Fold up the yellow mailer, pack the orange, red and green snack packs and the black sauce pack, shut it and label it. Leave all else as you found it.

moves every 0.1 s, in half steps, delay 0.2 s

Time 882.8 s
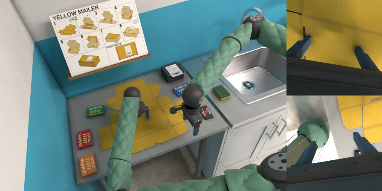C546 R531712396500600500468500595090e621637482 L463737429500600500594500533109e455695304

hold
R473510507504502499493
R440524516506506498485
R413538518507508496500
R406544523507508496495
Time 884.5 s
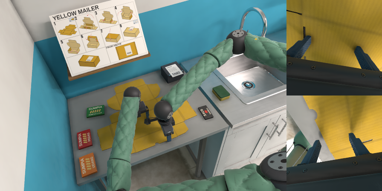C546 R501734401502600508473493596070e600647468 L463737429500600501594500533109e455695304

R496494514510498505500
R496492512509500503500
R497488511509500503500
R497482511509500503500
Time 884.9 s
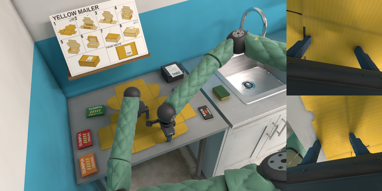C546 R500736403495599513467486594071e600646468 L463737429500600501594500533109e455695304

R497474511512502504500
R497462511512502504500
R494450521512502504500
R491444528510500505500
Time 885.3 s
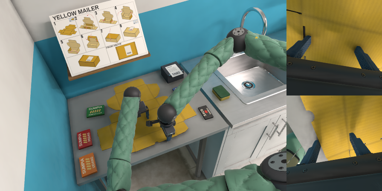C546 R500733404493598519467480592073e599643468 L463737429500600501594500533109e455695304

R492460526508502504507
hold
hold
hold
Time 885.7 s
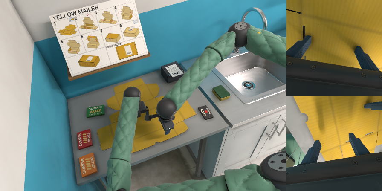C546 R498724408491596526468473591070e600636468 L463737429500600501594500533109e455695304

hold
hold
R511516475489498497500
R517534456478498492500e501548502
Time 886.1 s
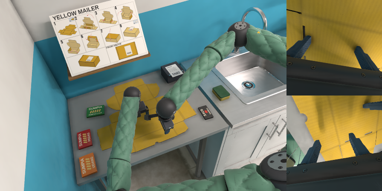C546 R498724408491596526469473591070e600636468 L463737429500600501594500533109e455695304

R518544465478498492500
R508540487488498496500
R502536499
R499528504
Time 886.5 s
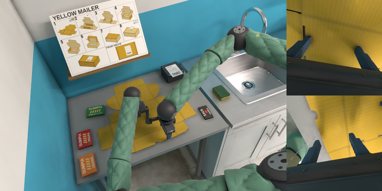C546 R501730402495599515467484593070e600642468 L463737429500600501594500533109e455695304

R499514509503502501500
R499500511
R497496511505500503500
R497494511505500503500
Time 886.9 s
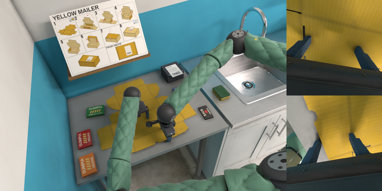C546 R500736403495599514466486593071e600647468 L463737429500600501594500533109e455695304

R499490509508500504500
R499484509509500503500
R499480509512500504500
R499480509510502505500
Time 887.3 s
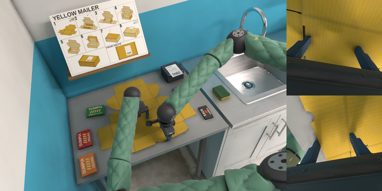C546 R500736404494599516466483593073e600646468 L463737429499600501594500533109e455695304

R499484509508502504500
hold
hold
hold
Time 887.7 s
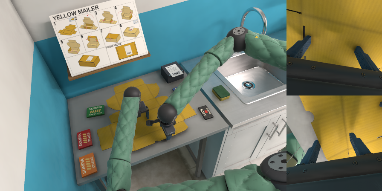C546 R500732404492597521467477592073e599643468 L463737429499600501594500533109e455695304

R500498506497500518500e518506515
R500500506492500534500
R501500508491498541500
R501500508490494539500
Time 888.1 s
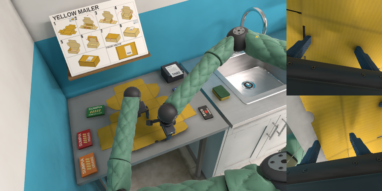C546 R500732404489597520468477592073e601643469 L463737429499600501594500533109e455695304

R495498504494484527500
R492494501498476513500
R491480503504480501500e495480497
R493466511509494495500
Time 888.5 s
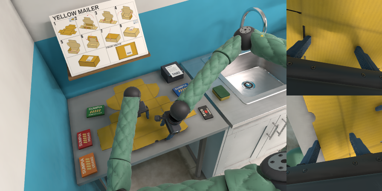C546 R499733405465593512468477592073e612648477 L463737429499600501594500533109e455695304

R494456521511504490500
R494456525511508488500
R494468521508506493500
hold
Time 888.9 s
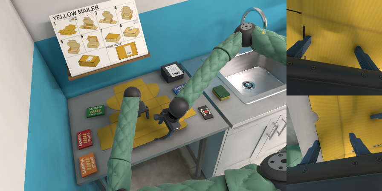C546 R498728406467594513461474588072e610642476 L463737429499600501594500533109e455695304

hold
hold
R498478526508510487500
R494462546517518475500
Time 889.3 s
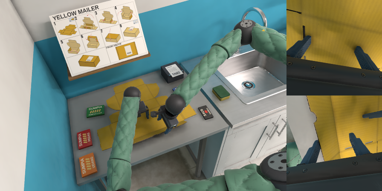C546 R497725408470594516462473589072e609639475 L463737429499600501594500533109e455695304

R487462557521516476500
R484476560522512484500e465466472
R480488566521506495500e477478480
R480498568520502502500e485488488
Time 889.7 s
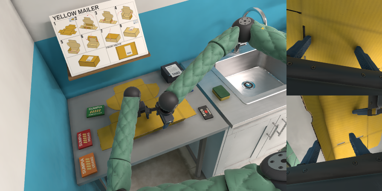C546 R496720415484595526466470589071e604632471 L463737429499600501594500533109e455695304

R484512558519500506500
R487518544516500505500
R492512526
R497504511505500503500
